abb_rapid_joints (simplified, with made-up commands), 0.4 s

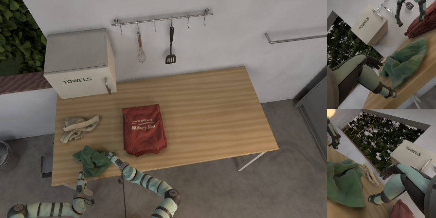R joints 49 52 -68 97 -31 -20 110, 559 -99 912, 49 40 -77, 61 47 64, 58, tips 13 4 104, 18 75 105, 4 75 105. L joints 60 38 -99 111 13 -110 150, 471 88 861, 61 1 -79, -79 0 -61, 72, tips 12 3 104, 18 -82 105, 3 -81 105. Torso joints 287. Base. Camera 122 -360 2335, 46 -7 -89, -16 -99 0
T_ROB_R: MoveAbsJ [48.7,52.5,-67.8,97.5,-31.5,-19.5,109.7], v10, fine, tool0;
T_ROB_R: g_MoveTo 58.4;
T_ROB_R: Set_thumb [13.1,3.9,104.1];
T_ROB_R: Set_index [17.9,74.9,105.0];
T_ROB_R: Set_middle [3.9,75.0,105.1];
T_ROB_L: MoveAbsJ [60.4,37.6,-98.9,110.7,12.8,-109.8,149.7], v10, fine, tool0;
T_ROB_L: g_MoveTo 72.1;
T_ROB_L: Set_thumb [12.1,3.1,104.3];
T_ROB_L: Set_index [18.2,-81.9,105.2];
T_ROB_L: Set_middle [3.4,-81.3,105.2];
Set_torso [287.4];
Set_base [0.0,0.0,0.0];

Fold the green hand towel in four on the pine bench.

T_ROB_R: MoveAbsJ [30.0,26.3,-27.9,72.2,-64.3,25.1,84.0], v400, fine, tool0;
T_ROB_R: g_MoveTo 56.5;
T_ROB_R: Set_thumb [13.1,4.6,104.1];
T_ROB_R: Set_index [17.9,73.8,105.0];
T_ROB_R: Set_middle [3.9,74.9,105.1];
T_ROB_L: MoveAbsJ [53.0,31.8,-99.0,96.7,-1.7,-105.6,152.3], v150, fine, tool0;
T_ROB_L: g_MoveTo 72.0;
T_ROB_L: Set_thumb [12.2,3.1,104.3];
T_ROB_L: Set_index [18.1,-81.4,105.2];
T_ROB_L: Set_middle [3.4,-81.5,105.2];
Set_base [0.1,0.0,0.0];
